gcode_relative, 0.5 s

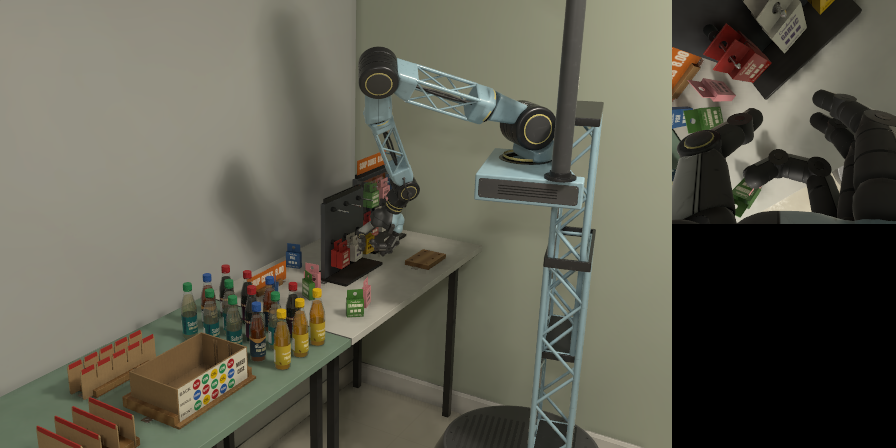R 560 -40 947, 43 -14 -89, -79 -53 -30, 60, tips 0 -39 176, 30 42 178, 0 44 178, -30 -25 119. Base. Camera -190 2467 1901, 32 -90 -31, -94 -33 0

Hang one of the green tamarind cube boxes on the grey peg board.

G91 G1 X-3.7 Y46.5 Z2.5 A-3.1 B0.3 C-5.2 S59.6
